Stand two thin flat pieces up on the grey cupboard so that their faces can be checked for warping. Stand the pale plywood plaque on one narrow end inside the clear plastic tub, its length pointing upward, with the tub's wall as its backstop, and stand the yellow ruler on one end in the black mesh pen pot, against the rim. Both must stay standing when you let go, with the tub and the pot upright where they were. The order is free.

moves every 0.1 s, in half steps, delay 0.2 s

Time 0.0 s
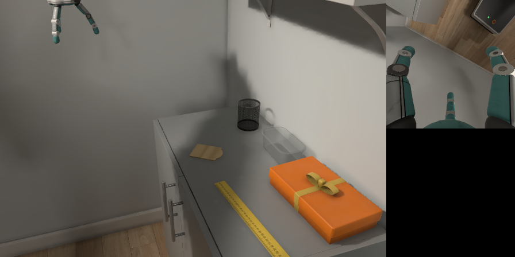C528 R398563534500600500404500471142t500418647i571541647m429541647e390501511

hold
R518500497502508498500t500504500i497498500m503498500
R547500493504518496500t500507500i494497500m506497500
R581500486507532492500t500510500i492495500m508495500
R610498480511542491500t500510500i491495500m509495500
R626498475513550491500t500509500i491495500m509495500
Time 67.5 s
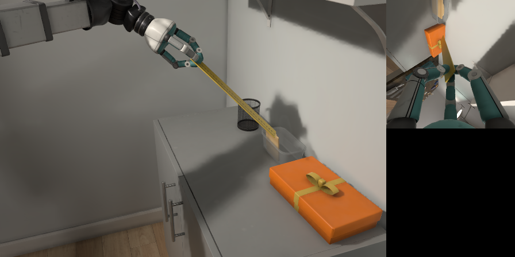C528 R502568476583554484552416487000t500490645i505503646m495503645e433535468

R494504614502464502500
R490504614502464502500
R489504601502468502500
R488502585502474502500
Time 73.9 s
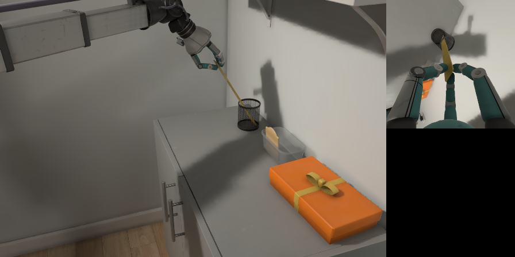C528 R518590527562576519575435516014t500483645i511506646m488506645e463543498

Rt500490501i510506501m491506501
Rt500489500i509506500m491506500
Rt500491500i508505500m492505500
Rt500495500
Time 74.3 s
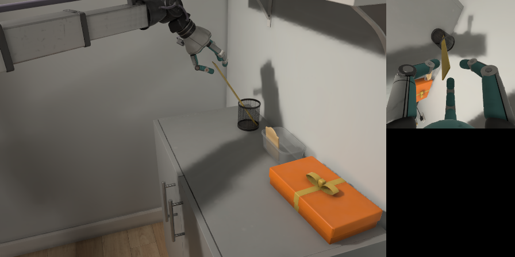C528 R518590527562576519575435516048t500466646i527515647m474515646e463543498

Rt500499500
R494494498500500496500t500502500
R484484495503500490500
R465474490505500482500
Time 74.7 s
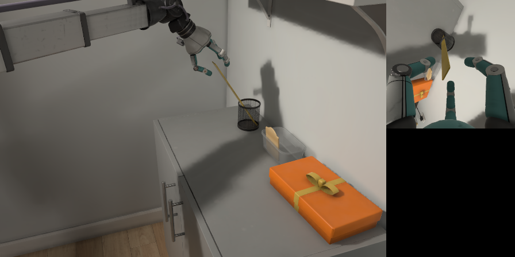C528 R518590527562576519575435516065t500458647i534520647m466520646e463543498

R445464482508500478500
R433460477508500476500
R427462477508500478500
R425470477505500482500
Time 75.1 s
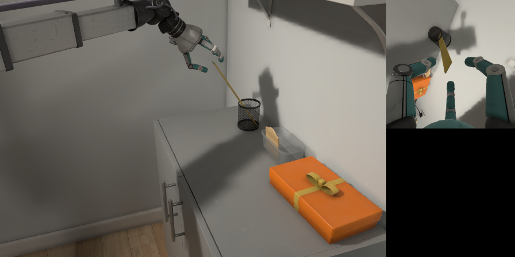C528 R510584525571567522566426513064t500460647i535520647m466520646e447543492

R423480477505500486500
R422486474503500492500
R422492474500500496500
R428496475
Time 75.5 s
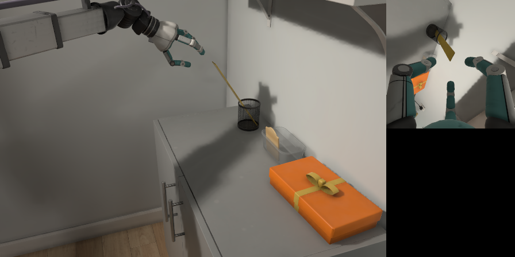C528 R497578521578557524557418510064t500460647i535520647m466520646e433543486

R435500479
R449502484
R463502487
R476500492
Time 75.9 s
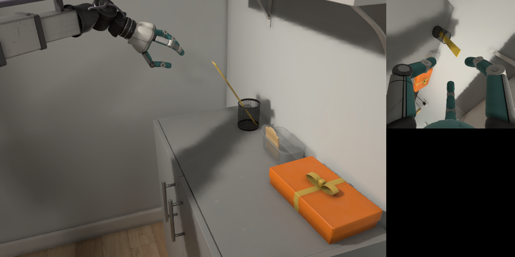C528 R481577516579556524555417510064t500460647i535520647m466520646e418543480

hold
hold
hold
hold
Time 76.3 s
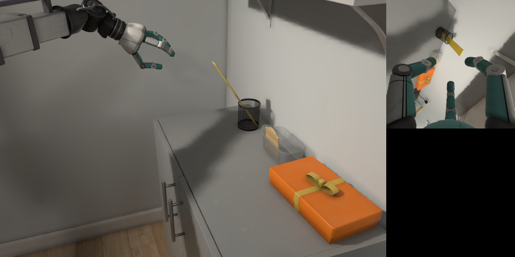C528 R476577514579556524555417510064t500460647i535520647m466520646e413543478

hold
hold
hold
hold
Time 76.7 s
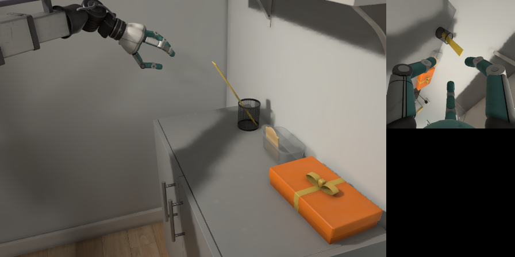C528 R476577514579556524555417510064t500460647i535520647m466520646e413543478

hold
hold
hold
hold
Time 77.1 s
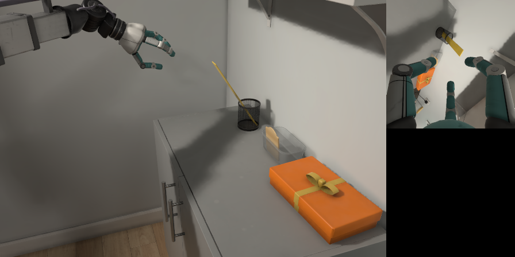C528 R476577514579556524555417510064t500460647i535520647m466520646e413543478

done
